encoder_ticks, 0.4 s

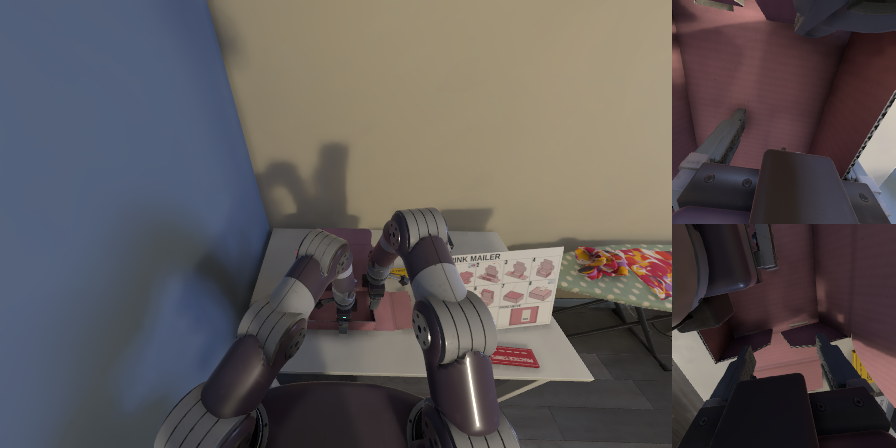R joints -9 49 14 96 0 19 -80, 468 -124 869, 3 0 -100, 100 -1 3, 79. L joints -30 73 -8 101 -3 13 -58, 419 -19 793, 3 0 -100, -100 1 -3, 94. Torso joints 765. Base. Camera 22 1 1646, 73 1 -69, 2 -100 0
1945,2605,2212,3138,2046,2263,1136,79,1703,2877,1961,3194,2019,2193,1390,94,765,0,0,2048

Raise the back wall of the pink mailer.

1945,2613,2226,3147,2052,2247,1130,79,1707,2889,1959,3178,2047,2207,1358,94,764,0,0,2048
